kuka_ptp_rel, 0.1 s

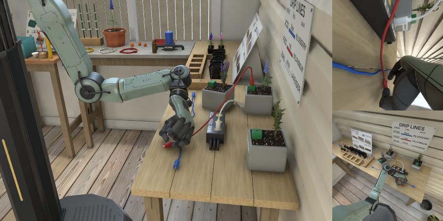R joints 8 11 90 -59 -103 25, 456 -245 823, -64 -36 -68, 47 -88 2, 15, tips 22 33 129, 23 80 131, 8 52 89, -14 48 80. Torso joints 640. Base. Camera 384 -1158 1385, 7 90 -43, 99 -10 -5

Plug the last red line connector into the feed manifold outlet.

PTP_REL {A1 -0.01, A2 -0.01, A3 -0.41, A4 0.07, A5 0.21, A6 0.37}
GRIP(14.4)
